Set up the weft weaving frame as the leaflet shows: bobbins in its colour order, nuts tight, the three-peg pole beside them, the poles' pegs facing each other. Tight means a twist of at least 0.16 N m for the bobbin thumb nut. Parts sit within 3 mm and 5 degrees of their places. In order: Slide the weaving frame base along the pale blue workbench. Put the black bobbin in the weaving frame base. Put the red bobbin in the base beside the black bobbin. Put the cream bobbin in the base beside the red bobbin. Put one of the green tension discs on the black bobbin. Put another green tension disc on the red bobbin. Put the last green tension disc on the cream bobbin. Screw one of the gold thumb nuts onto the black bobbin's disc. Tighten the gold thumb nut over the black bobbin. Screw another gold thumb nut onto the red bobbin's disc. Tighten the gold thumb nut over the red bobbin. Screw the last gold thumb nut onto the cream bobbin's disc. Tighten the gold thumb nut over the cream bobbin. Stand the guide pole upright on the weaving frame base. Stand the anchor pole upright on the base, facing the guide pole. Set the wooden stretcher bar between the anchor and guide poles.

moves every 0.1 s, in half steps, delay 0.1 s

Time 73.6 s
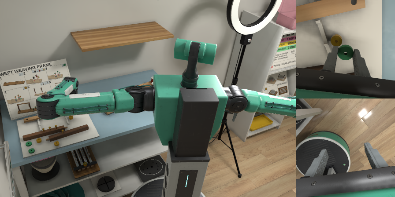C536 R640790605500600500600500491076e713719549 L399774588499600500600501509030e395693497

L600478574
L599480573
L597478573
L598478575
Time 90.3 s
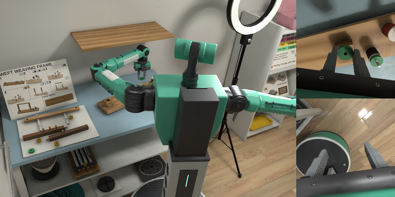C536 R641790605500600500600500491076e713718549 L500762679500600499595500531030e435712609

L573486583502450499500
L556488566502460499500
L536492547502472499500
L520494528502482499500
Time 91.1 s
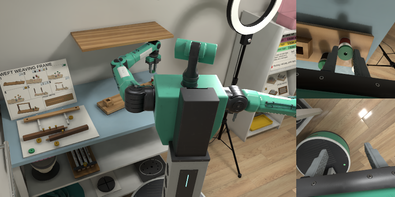C536 R640790605500600500600500491076e713718549 L517759698500600500577500564030e463710622

L498498496
hold
L503500492
L510504489
L513510485
L513514485
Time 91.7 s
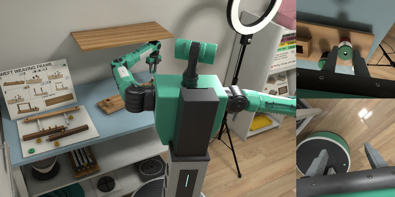C536 R641790605500600500600500491076e713718548 L518760697500600500577500564030e463710622

L506514490e502504499
L500512496e503500501
L497508499
L497506499
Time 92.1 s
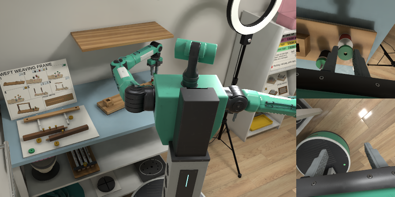C536 R641790605500600500600500491076e713718548 L520763696500600500577500564030e462711622

hold
hold
L498498496
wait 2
L499504498
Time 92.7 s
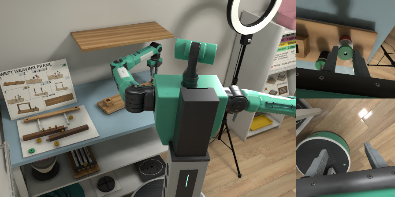C536 R641790605500600500600500491076e713718549 L520764696500600500577500564030e462712622

L498510496
L498518496
L498520496
L499516498
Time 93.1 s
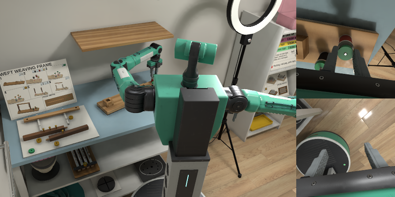C536 R641790605500600500600500491076e713718549 L520766696500600500577500564030e462713622

L499510498
hold
hold
hold
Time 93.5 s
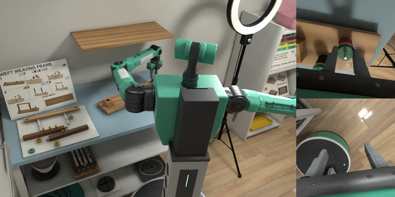C536 R641790605500600500600500491076e713718549 L520769696500600500577500564030e463715622

hold
hold
L496498495
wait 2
L498498496501500502514
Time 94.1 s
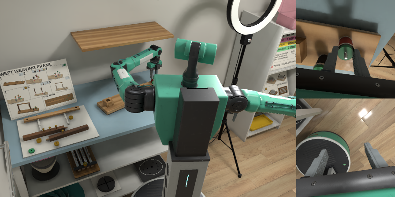C536 R641790605500600500600500491076e713718549 L520769695500600500577500564030e462715621

hold
L498498496500500500500
hold
hold
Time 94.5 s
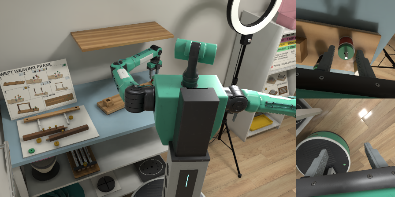C536 R641790605500600500600500491076e713718549 L520769695500600500577500564044e462715621

hold
L499490498
L496480497
L492468493
L485462483
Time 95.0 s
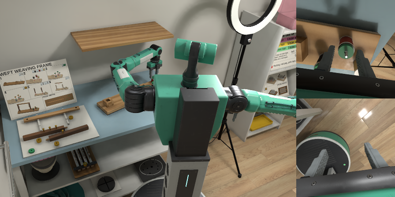C536 R641790605500600500600500491076e713718549 L520768695500600500577500564044e462714622

L470462465500504500500
L453470447500508500504
L432480426500510500500e407496458
L419492410499512498500e394500444
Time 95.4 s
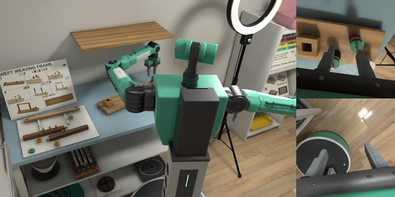C536 R641790605500600500600500491076e713718549 L514760689499600501579500562045e453712618

L412498403499514498500
L411502401498514501500
L410502399498514501500
L410502399498514501500
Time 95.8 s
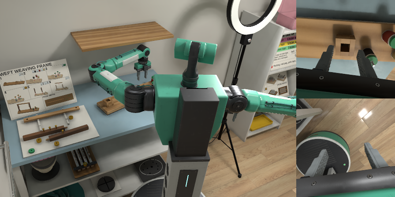C536 R640790604500600500600500491076e713718548 L496760670500600501584500554048e429712605

L408502400497514499500
L410502399497514499500e420490401
L410504399498514501500e425486394
L410504399500514500500e432484386
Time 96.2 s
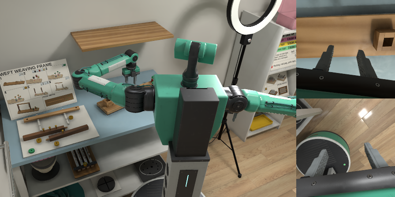C536 R640790605500600500600500491076e713718548 L477760649500600500589500545048e410712585

L408504400500514500500
L408504400498514501500
L411504401498514501500
L412504400498514501500
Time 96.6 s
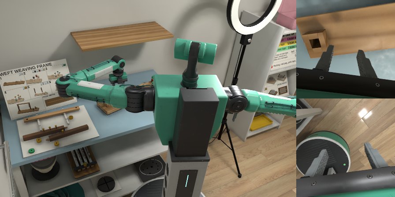C536 R640790604500600500600500491076e713718549 L460761631500600501593500537048e396708558

L412506400498514501500
L412506403500514500500
L411506401500514500500
L411504401500514500500
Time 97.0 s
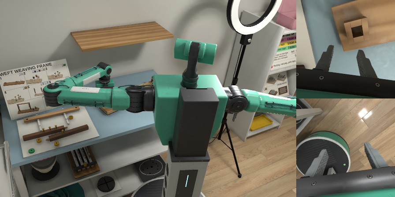C536 R640789604500600500600500491076e713718549 L439762608500600501597500526048e391701528

L412504400498514501500e521458368
L413504402498514501500e530462373
L413506402500514500500e540462384
L411506401500514500500e546458392
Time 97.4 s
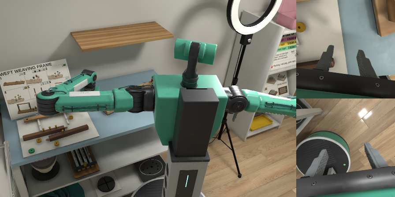C536 R640789604500600500600500491076e713718549 L420764588500600500599500516048e395691500

L411506401498514501500e548464400
L412506403499514503500e548472415
L412508403501514502500e549474426
L413508402500514500500e547478436
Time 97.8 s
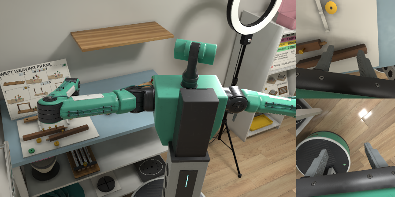C536 R640789604500600500600500491076e713719549 L401765567500600500600500505048e405684478

L412508400500514500500e544484444
L412508400499514503500e538494453
L412508400499514503500e535498457
L413510402500514500500e526502470
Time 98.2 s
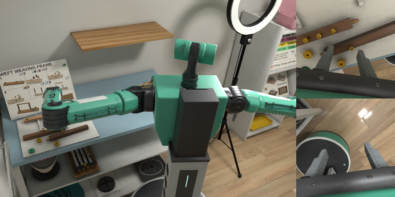C536 R640789604500600500600500491076e713719549 L384767549501600500600499496048e414680465

L414510404500514500500e521508474
L415508405499512503500
L426506415499512503500
L440506429498510501500
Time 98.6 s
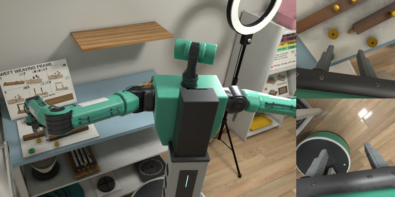C536 R640789604500600500600500491076e713719549 L366770529501600500599499486048e419682459

L457504452498506501500
L474502473501504502500
L490500487
hold
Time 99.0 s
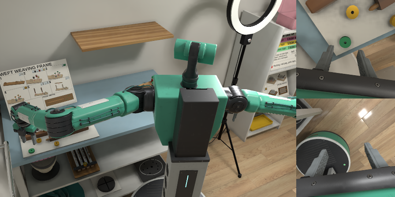C536 R640789604500600500600500491076e713719549 L354771516500600500598500480048e419684459

hold
hold
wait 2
L501498502
L502498504
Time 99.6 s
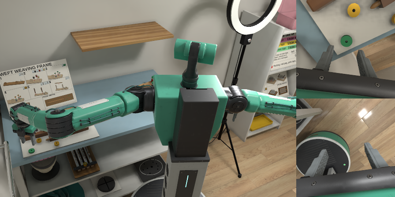C536 R640789604500600500600500491076e713719549 L353771515500600500598500480048e419684458

hold
hold
hold
L502508499
L502520499
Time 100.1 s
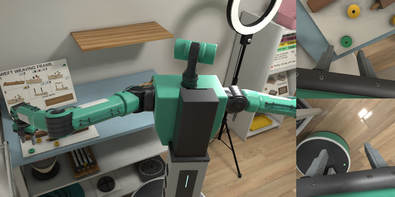C536 R640789604500600500600500491076e713719549 L353771516500600500598500480048e419684459

L502538499
L501552497
L501554497
L502548499
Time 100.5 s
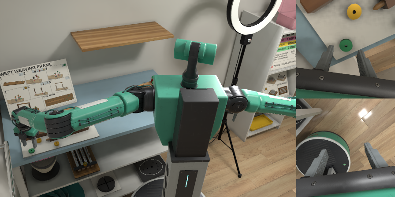C536 R640789604500600500600500491076e713719549 L353779516500600500598500480048e418686460

L502530499e492516506
L502514499e496514502
L502504499
hold
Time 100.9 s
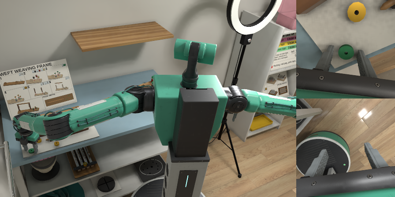C536 R640789604500600500600500491076e713719549 L353786516500600500598500480048e416689461

hold
L502498499500500500460
L502498499500500500460
L502498499500500500460
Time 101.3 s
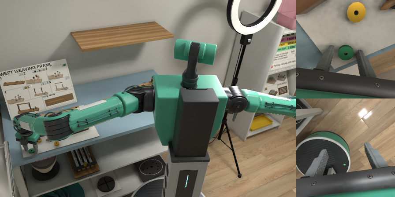C536 R640789604500600500600500491076e713719549 L353786516500600500598500480047e416689461

L499498498500500500469
hold
hold
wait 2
L502492499
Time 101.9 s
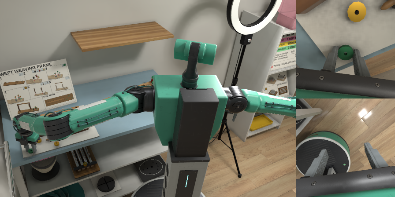C536 R640789604500600500600500491076e713719549 L353786516500600500598500480031e416689461

L505484502
L513472509
L526464521
L545460538
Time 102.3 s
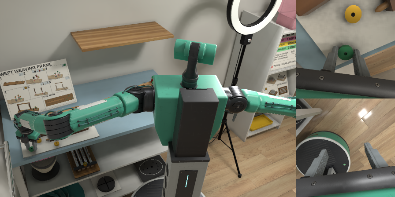C536 R640789604500600500600500491076e713719549 L355782517500600500598500480031e417688460

L563460554
L578464571
L589468580e498488505
L593470584e491492513
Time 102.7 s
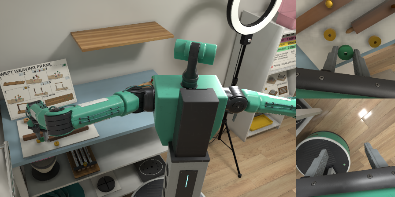C536 R640789604500600500600500491076e713719549 L369775530499600500598501480031e418682460

L593470584e487494515
L595472583e479496526
L595472583e473498533
L593472584e466506541
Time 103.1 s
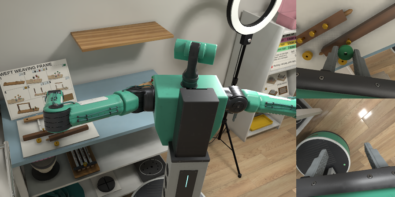C536 R640789604500600500600500491076e713719549 L389768547499600500598501480031e416681463

L593472584e461514548
L593472584e456518556
L593476584e451522570
L594480586499500498500e445528588
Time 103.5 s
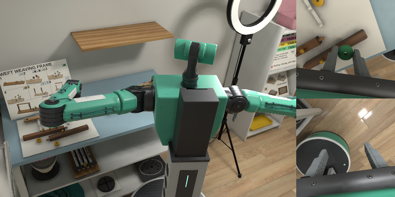C536 R640790604500600500600500491076e713719549 L409763565499600500598501480031e408683473

L592486587e443534604
L590492590e446540619
L589496593
L589496593
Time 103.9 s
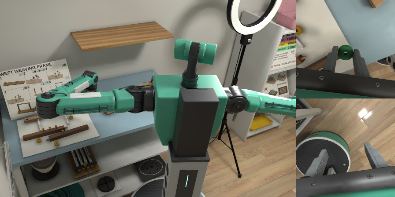C536 R640789605500600500600500491076e713719549 L428760584499600499598501480031e396690495

L590498590
L590500590
L589500593
L589500593
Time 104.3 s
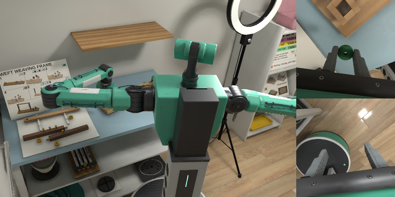C536 R640789605500600500600500491076e713718549 L447760603499600500598501480031e391700526

L589498593
L589498593e534530641
L588498591
L588498591
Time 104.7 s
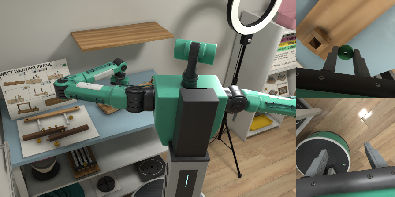C536 R640790605500600500600500491076e713718549 L464761621499600500598500480031e396709557

L588498591
L588498591
L588496591
L588496591e583506600
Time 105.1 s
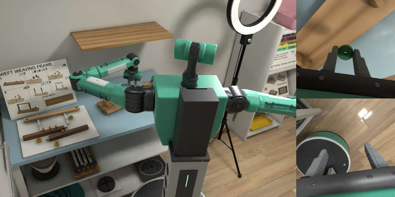C536 R640790605500600500600500491076e713718549 L485760643499600499598501480031e410713584

L586496592501500497500e585500590
L586498592e591498585
L586498592
L586496592
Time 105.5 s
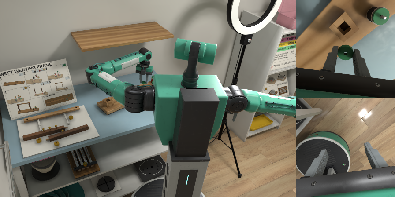C536 R640790605500600500600500491076e713718549 L504760663500600499598500480031e428714604

L586496592
L583498591
L581498590
L571498579
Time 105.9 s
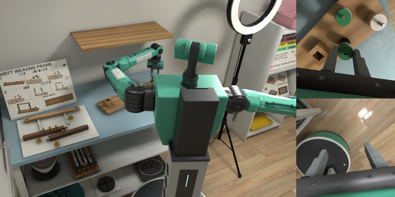C536 R641790605500600500600500491076e713718549 L521760680500600499598500480031e452713618

L558498566
L539498544e569484518
L521496525
L505496511
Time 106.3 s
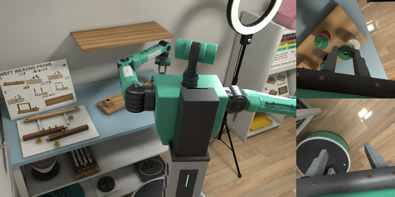C536 R641790605500600500600500491076e713718549 L535760694500600499598500480031e472710625

hold
L496500500
hold
hold
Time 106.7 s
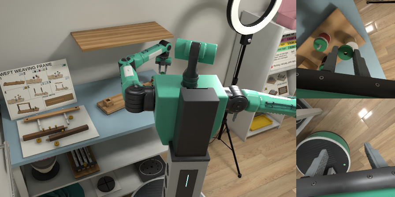C536 R640790605500600500600500491076e713718549 L536760695500600500598500480031e474709625

hold
hold
L496498495
hold
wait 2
